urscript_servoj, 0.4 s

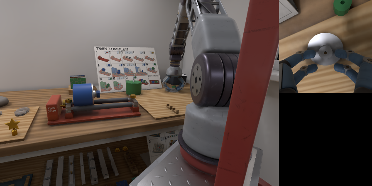R joints 53 44 88 0 50 87, 669 -495 16, -2 3 -100, -76 -65 0, 40, tips 18 -28 130, 18 28 130, -18 27 130, -18 -27 130. Torso joints 382. Base. Camera 205 420 290, 60 -75 -28, -78 -63 3
servoj([0.9198, 0.7723, 1.5274, -0.0003, 0.8808, 1.5120])
rq_move(174)
set_thumb([0.018, -0.028, 0.130])
set_index([0.018, 0.028, 0.130])
set_middle([-0.018, 0.027, 0.130])
set_ring([-0.018, -0.027, 0.130])
set_torso([0.382])
set_base([0.000, 0.000, 0.0000])

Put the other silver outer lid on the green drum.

servoj([0.9201, 0.7784, 1.5292, 0.0008, 0.8718, 1.5109])
rq_move(176)
set_thumb([0.018, -0.025, 0.131])
set_middle([-0.018, 0.026, 0.131])
